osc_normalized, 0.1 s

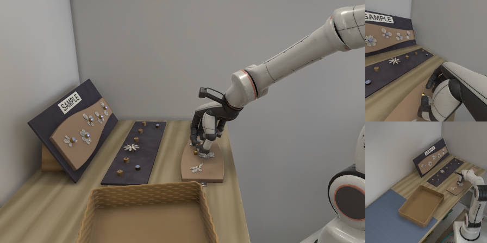R 120 -492 35, 29 -12 -95, -34 -94 2, 11, tips 24 44 154, 25 91 157, 9 61 105, -14 57 94, -30 55 85. Base. Camera 699 259 482, -54 -77 -35, -82 58 -1

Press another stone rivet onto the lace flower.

[0.000, -0.005, -0.024, 0.000, 0.000, 0.000, 0.84, 0.000, 0.000, 0.000, 0.000, 0.000, 0.000, 0.000, 0.000, 0.000, 0.000, 0.000, 0.000, 0.000, 0.000, 0.000, 0.000, 0.000, 0.000]
